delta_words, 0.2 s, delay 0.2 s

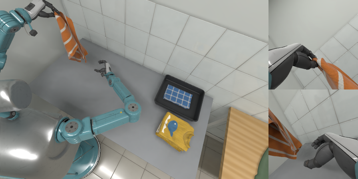R -229 778 617, -88 34 34, 31 -12 94, 59, tips 15 10 125, 21 84 125, 4 84 126. L -393 415 674, 39 67 64, -35 74 -57, 0, tips 15 -43 125, 24 -54 126, 4 -43 124. Base. Camera 1692, 6 88 47, 100 -7 0

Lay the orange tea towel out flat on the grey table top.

R left 12 up 6 near 4 cw 6 tipleft 5 open 1t500500500i500500500m500500500 L right 0 open 1t503477490i496516493m500504498 B500500500
